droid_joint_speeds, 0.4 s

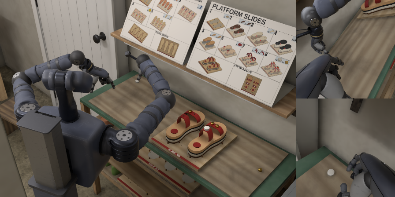R joints 90 11 -83 57 65 -60 62, 743 2 870, 5 31 -95, 99 -10 1, 19, tips 17 23 106, 17 71 107, 6 43 74, -10 40 66, -22 39 60. L joints 85 48 -64 114 86 -76 16, 492 111 921, 0 0 -100, -64 77 0, 72, tips 15 12 123, 15 -105 123, 6 -43 74, -10 -41 66, -22 -39 60. Torso joints 513. Base. Camera -837 -717 1991, 74 32 -59, 39 -92 -1

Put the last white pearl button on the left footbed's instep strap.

[-0.08, -0.53, 0.10, -0.90, 0.09, 0.21, -0.35, 0.80, 0.000, 0.000, 0.000, 0.000, 0.000, 0.000, 0.000, 0.000, 0.000, 0.000, 0.000, 0.000, 0.000, 0.000, 0.000, 0.00, 0.00, 0.00, 0.00, 0.00, 0.00, 0.00, 0.25, 0.000, 0.000, 0.000, 0.000, 0.000, 0.000, 0.000, 0.000, 0.000, 0.000, 0.000, 0.000, 0.000, 0.000, 0.000, 0.000, 0.000, 0.000, 0.000]
